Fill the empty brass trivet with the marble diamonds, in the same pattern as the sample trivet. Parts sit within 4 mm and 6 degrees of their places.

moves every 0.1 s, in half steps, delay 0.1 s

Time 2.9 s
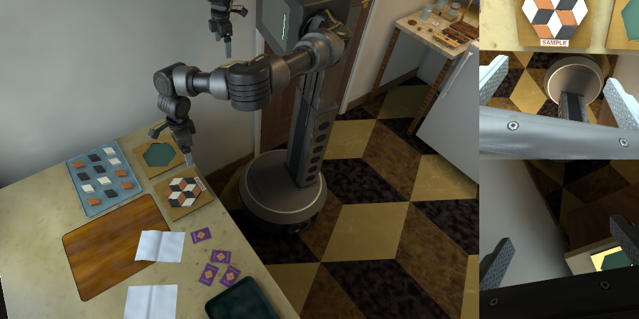C553 R482697537500600499535500406110e466578574 L451722429500600500465500594110e505633408

hold
B501500503
B503500510
L500500500 B506500521
B510500533
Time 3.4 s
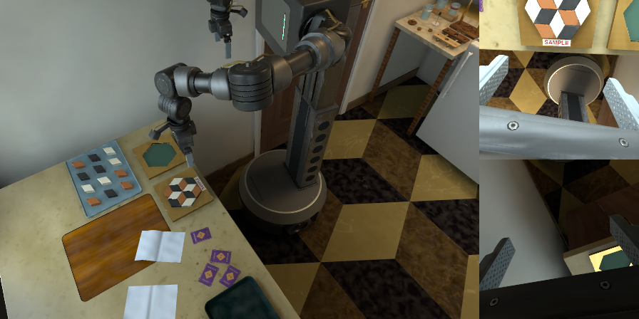C553 R481697536500600499537500407110e465578573 L453722427500600500463500593110e506633407

L501502494 B513501543
R499500494 B516501552
B518501559
L502500498 B521501566
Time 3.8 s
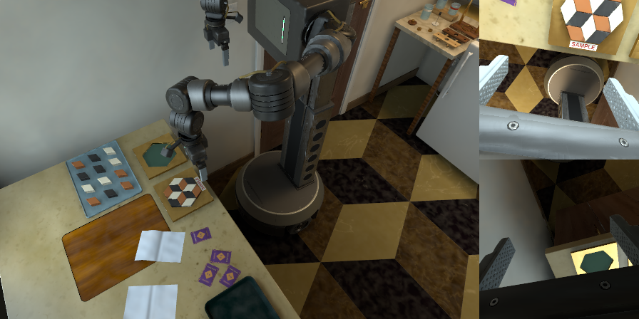C553 R478697523500600499549500413110e458578559 L464722411500600500451500587110e518633399

B522501572
B524502577
R502500498 B525502581
B525502581
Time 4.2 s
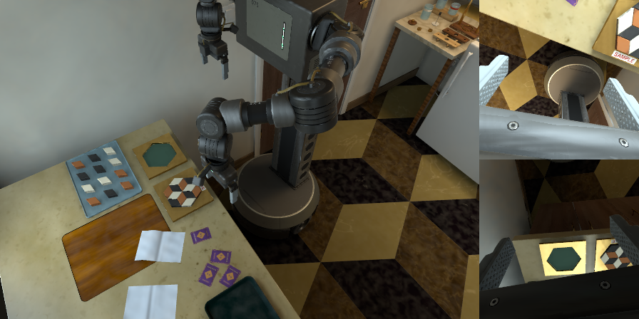C553 R475697501500600499567499426110e448578533 L486722389500600500433500574110e541633389

B525502580
B525502581
B524502577
B522502571
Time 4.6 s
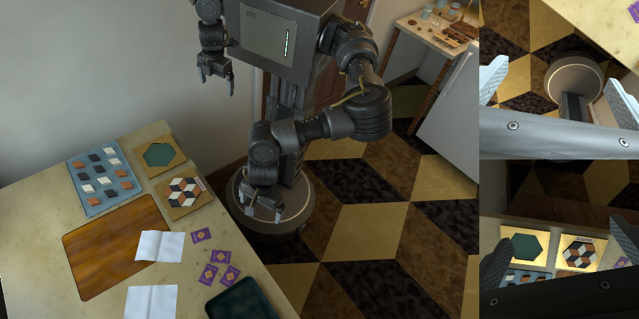C553 R479697476500600499583500444110e445578501 L516722370500600500417500556110e569633383

B521502567
B519501560
B516501552
B513501544
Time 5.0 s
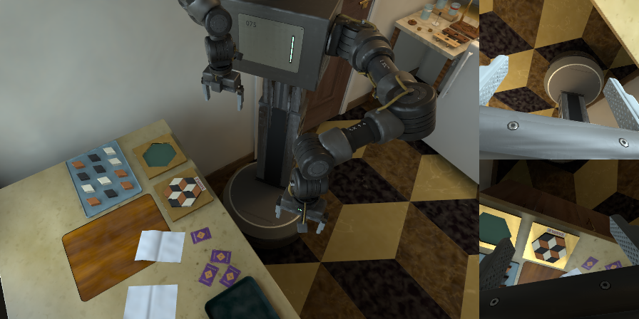C553 R485697458500600500592500460110e447578475 L542722361500600500408500540110e592633384

L497498504 B510501534
B507501524
R497500504 B504501512
R495500503 L496498501 B501500507
